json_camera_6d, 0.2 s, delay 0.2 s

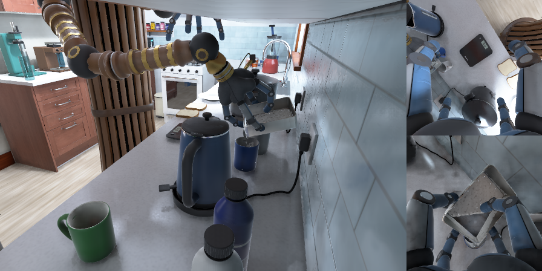R 182 -70 765, 64 60 48, -7 67 -74, 105, tips 0 -62 178, 32 0 171, 1 63 179, -62 0 179. L -35 -400 926, -2 98 17, -98 -5 17, 195, tips 0 110 179, 110 0 179, 0 -110 179, -110 0 179. Camera 434, 1 -90 -43
{"right": {"position": [0.182, -0.070, 0.765], "rotation": [0.767, -0.437, -0.469, -0.069, 0.671, -0.738], "gripper": 0.105, "thumb": [0.000, -0.062, 0.178], "index": [0.032, 0.000, 0.171], "middle": [0.001, 0.063, 0.179], "ring": [-0.062, 0.000, 0.179]}, "left": {"position": [-0.035, -0.400, 0.926], "rotation": [-0.176, 0.166, -0.970, -0.984, -0.054, 0.169], "gripper": 0.195, "thumb": [0.000, 0.110, 0.179], "index": [0.110, 0.000, 0.179], "middle": [0.000, -0.110, 0.179], "ring": [-0.110, 0.000, 0.179]}}

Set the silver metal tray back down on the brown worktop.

{"right": {"position": [0.128, -0.086, 0.771], "rotation": [0.788, -0.430, -0.441, -0.071, 0.647, -0.759], "gripper": 0.091, "thumb": [0.001, -0.039, 0.172], "index": [0.032, 0.000, 0.171], "middle": [-0.007, 0.027, 0.168], "ring": [-0.034, 0.001, 0.172]}, "left": {"position": [-0.035, -0.400, 0.926], "rotation": [-0.176, 0.165, -0.970, -0.984, -0.053, 0.169], "gripper": 0.195, "thumb": [0.000, 0.110, 0.179], "index": [0.110, 0.000, 0.179], "middle": [0.000, -0.110, 0.179], "ring": [-0.110, 0.000, 0.179]}}
